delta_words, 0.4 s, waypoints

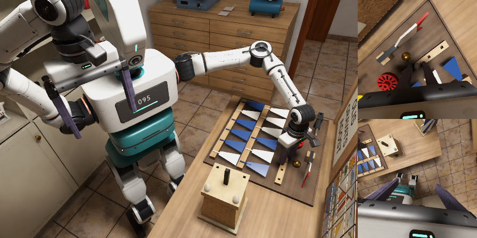R -200 372 403, 0 100 0, -83 0 -56, 128. L 387 853 609, 0 100 0, -86 0 -50, 34. Base. Camera 888, -5 69 72, 100 8 0

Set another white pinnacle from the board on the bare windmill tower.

R right 0 L right 0 close 34 B500500500
